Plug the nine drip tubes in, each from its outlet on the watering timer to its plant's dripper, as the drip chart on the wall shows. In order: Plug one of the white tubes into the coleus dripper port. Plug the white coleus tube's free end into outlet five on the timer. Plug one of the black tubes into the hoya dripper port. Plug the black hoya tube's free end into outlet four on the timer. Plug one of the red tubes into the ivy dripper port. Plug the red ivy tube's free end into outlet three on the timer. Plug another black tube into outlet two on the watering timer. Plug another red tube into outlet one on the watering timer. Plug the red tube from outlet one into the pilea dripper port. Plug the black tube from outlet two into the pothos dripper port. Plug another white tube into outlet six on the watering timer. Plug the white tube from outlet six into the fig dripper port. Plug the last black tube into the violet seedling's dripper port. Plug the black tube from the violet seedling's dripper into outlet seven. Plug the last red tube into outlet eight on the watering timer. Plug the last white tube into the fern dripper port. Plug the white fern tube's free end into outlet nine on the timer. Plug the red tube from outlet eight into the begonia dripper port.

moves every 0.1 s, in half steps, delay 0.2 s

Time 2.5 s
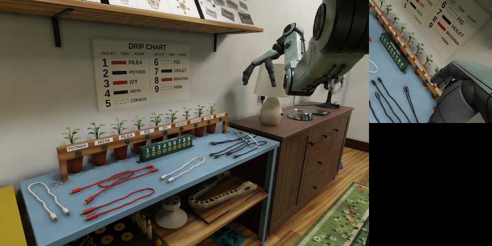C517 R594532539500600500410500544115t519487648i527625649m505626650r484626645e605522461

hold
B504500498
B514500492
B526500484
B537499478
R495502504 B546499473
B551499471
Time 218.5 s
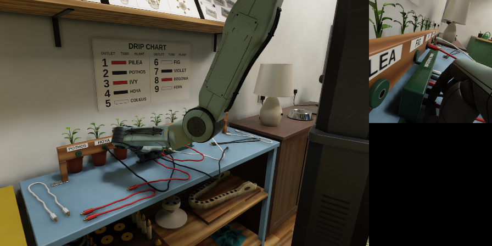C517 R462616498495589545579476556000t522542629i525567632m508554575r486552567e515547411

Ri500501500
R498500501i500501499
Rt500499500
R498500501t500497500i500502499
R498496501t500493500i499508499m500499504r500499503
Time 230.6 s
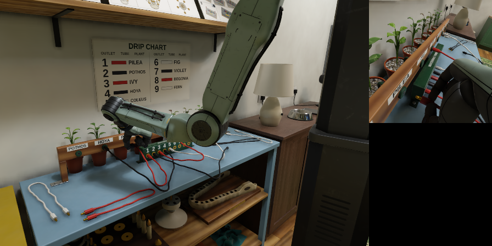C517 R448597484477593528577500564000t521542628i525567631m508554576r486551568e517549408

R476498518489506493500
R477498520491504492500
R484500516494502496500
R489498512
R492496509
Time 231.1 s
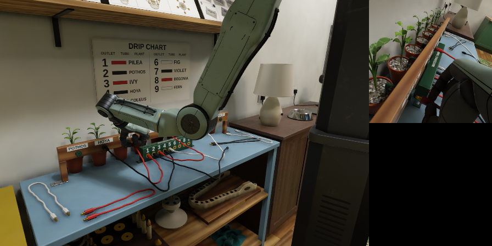C517 R444598488482596522579500562000t521542628i525567631m508554576r486551568e509545413

hold
R497500503
hold
hold
hold
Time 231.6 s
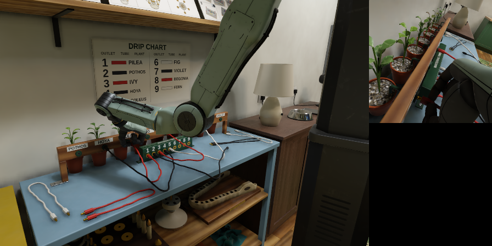C517 R443597488482596522579500562000t520542628i525567631m508554576r486551568e508544414

hold
hold
hold
R494496502
R492494502
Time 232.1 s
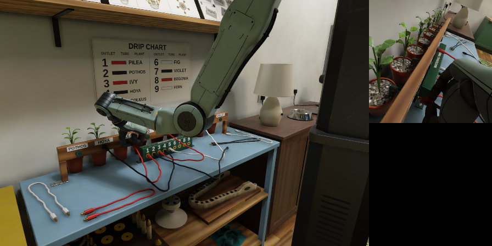C517 R443597488482596522579500562000t520542628i525567631m508554576r486551568e508544414

R489494506
R487496506
R487496506
R486496509501500502500
R482496510
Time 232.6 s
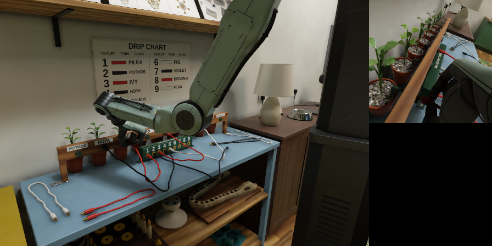C517 R442597489483596522579500561000t520542628i525567631m508554576r486551568e507544414

R482496510
R482496510
hold
hold
R492498501t505518491i504481488
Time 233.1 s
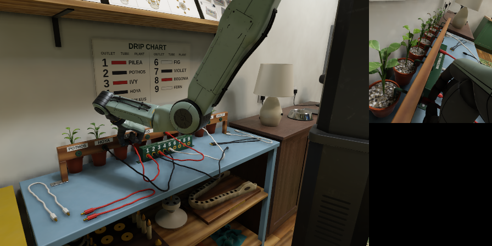C517 R441597490482596522579501561000t520543628i524567631m508554576r486551568e505543415

R496498499
R499500496
R501500496
R501500496
hold
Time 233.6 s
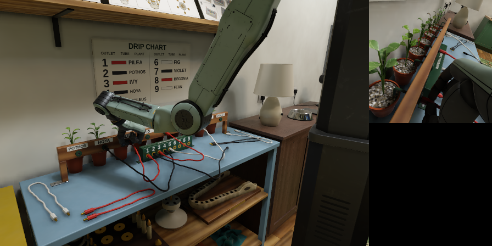C517 R442597490482596522579501561000t521542628i525567631m508554576r486551568e506543415

hold
R497498499t502510495i502490494
Rt499500500i500499500
R496500499t500499500i500501500
Rt500499500
R496500501t501499499i500500499
Rt500498500i500500499
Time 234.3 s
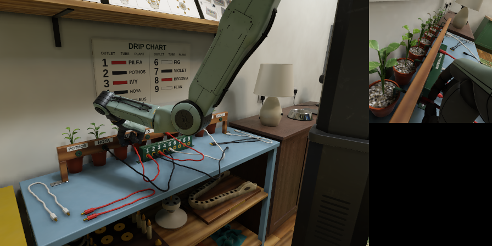C517 R441596490482596522579501561001t521541629i525569632m508554576r486551568e506543415

R498496501t500495500i499504499m500500501r500500501
R499488498t501493501i499509499m500499506r500498505
R507470496t501495500i499509499m500498509r500499506
R518456498499502498500t501499500i500504499m500498509r500499506
R547458510499508498500m500500507r500499506
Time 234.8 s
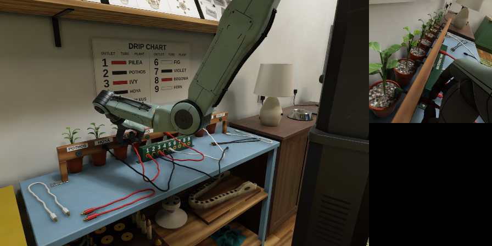C517 R441595490482596522579501561008t521537629i524573631m508554578r486551569e506543415

R576468522497514499500m500501505r500499506
R593478527497516497500r500499504
R598482531497518497500
R600490531497520497500r500500501
R598494531497518497500r500500501
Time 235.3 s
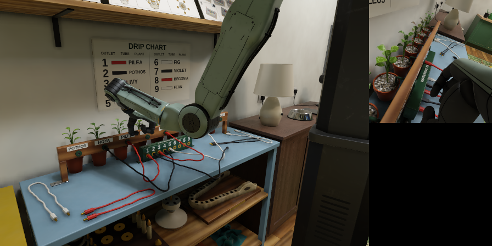C517 R459585494485596522585501553011t522536629i524578630m508553589r487549579e515547415

R600498531496518495500
R600500531497520497500
R600500531497520497500
R598500531495518497500
R598500531495518497500
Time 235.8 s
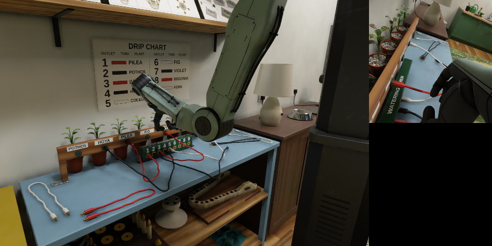C517 R484584502490597521592501539010t522536629i524578630m508553589r487549580e523549416

R600500531497518497500
R600500531497518497500
R598502531497518497500
R599506533497520497500
R596510532497518497500
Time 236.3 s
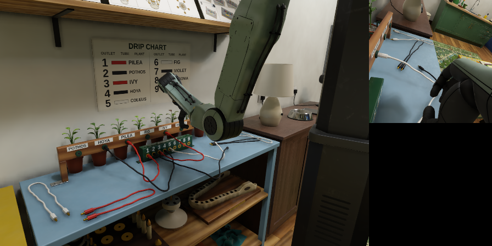C517 R515584511495598517598502521010t522536629i524578630m508553589r487549580e532550420

R596518532497518497500
R596528530497518499500
R589542528497516499500
R582554526497516497500
R574562527497514499500
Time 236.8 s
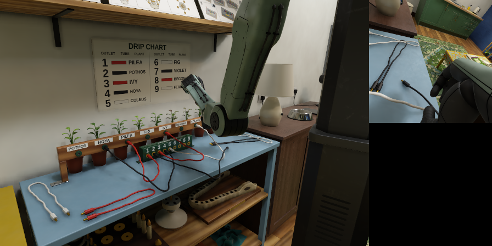C517 R540588519498599514600502505010t522536629i524578630m508553589r487549580e536549425

R564566523499512498500
R542564518499508498500
R519556513
R504532507
R499510503
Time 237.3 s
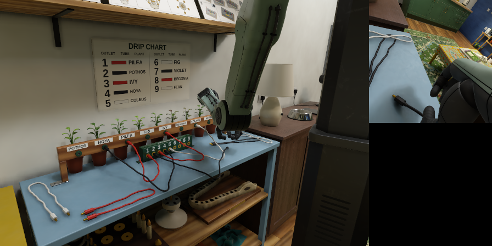C517 R559606525500599511600501493010t522536629i524578630m508553589r487549580e541546432

hold
hold
R501516523500506500500
R502532546498510501500
R503536549496510499500
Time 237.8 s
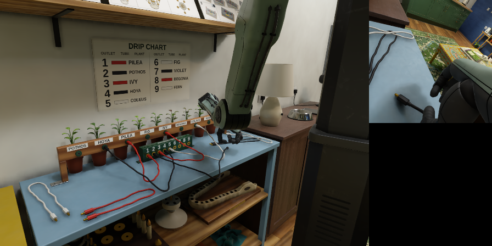C517 R559610526500599511600500492010t522536629i524578630m508553589r487549580e540545435

R502536539497510499500
R502532525
R503526510
R503514501
R500504500
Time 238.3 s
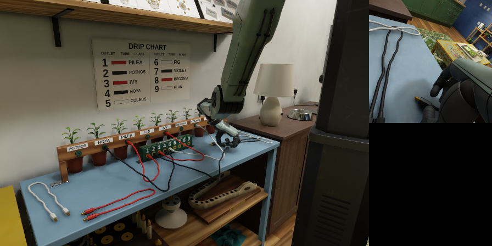C517 R560620537502600509599500484010t522536629i524578630m508553589r487549580e539536451

hold
hold
Rt500501500
Rt500504500i500496501
hold
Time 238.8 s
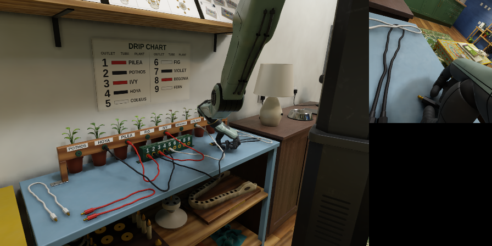C517 R560621537502600509599500485010t522536629i524578630m508553589r487549580e539536451

Ri500495500
Rt500502500i501495500
Ri501495500
Ri501495500
Rt500498500i500499500
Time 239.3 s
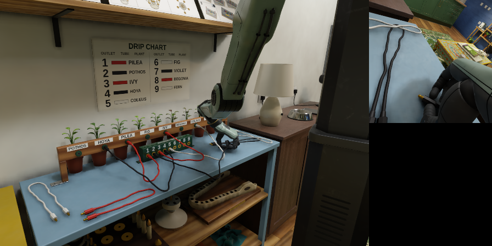C517 R560621537502600509599500485003t523540629i525571631m508553589r487549580e539536451

Rt501505497i501495497m500500499r500500498
Rt501513493i502489493m500499496r500500496
Rt502519490i503484489
Rt502516492i503486491m500500496r500500496
Rt502517492i503483491m500500496r500500497
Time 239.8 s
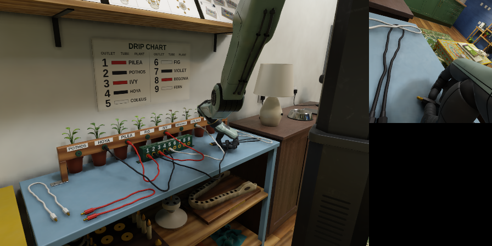C517 R560621537502600509599500485000t522542627i525568630m508552586r487549577e539536451

Rm500500496r500500497
Rm500500496r500501497
R500498500m500500496r500501497
R500484500
R497468499m500500497r500501497
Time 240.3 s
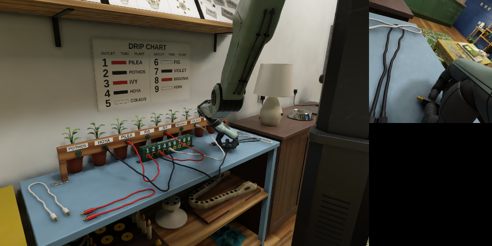C517 R560621537502600509599500485000t522542628i525567631m508552580r486550572e539536451

R487456494502494499500
R477450488504486499500m500501498r500501497
R470444485506480500500
R462440481506476500500
R459440477506474500500
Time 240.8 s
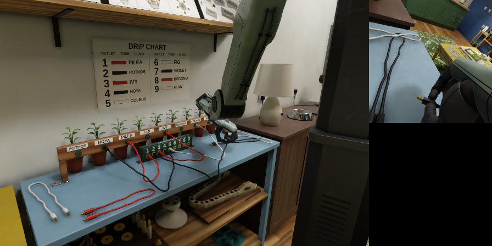C517 R557610536501599512600500492000t522542628i525567631m508553577r486551568e538540444

R453436477508472499500
R448430475511468501500
R440430469511466503500
R433432463511466503500
R427440456509466503500
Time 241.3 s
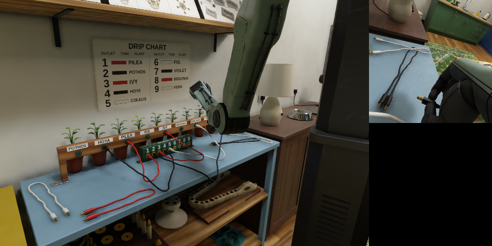C517 R542589528496598521598500522000t522542628i525567631m508553577r486551567e538549423

R423452451509468503500
R419468444508474506500
R415482439508478506500
R415492437508480504500
R416500435506484504500
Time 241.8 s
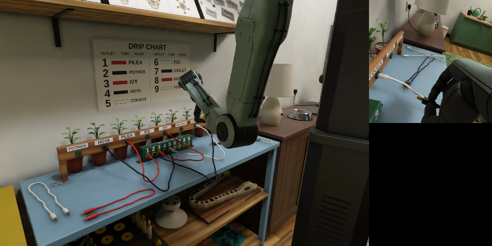C517 R520578514486595528588499547000t522542628i525567631m508553577r486551567e539553407

R416506435504484507500
R416508435504484507500
R416508435504484505500
R415506433504484505500
R415506433504486507500
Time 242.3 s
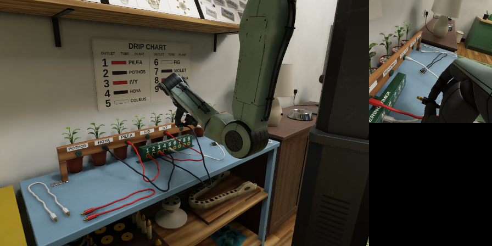C517 R499578498479593531581499558000t522542628i525567631m508553577r486551567e542554399

R416506435504486507500
R416508435504484507500
R416508435504484507500
R414508435502486506500
R413508438502488506500
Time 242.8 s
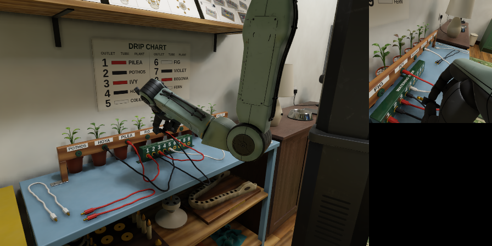C517 R473580478470589533572499569000t522542628i525567631m508553577r486551567e544554395

R410510441501490504500
R408512443499492503500
R405514447498498501500
R402514450496502499500
R401516454492504496500
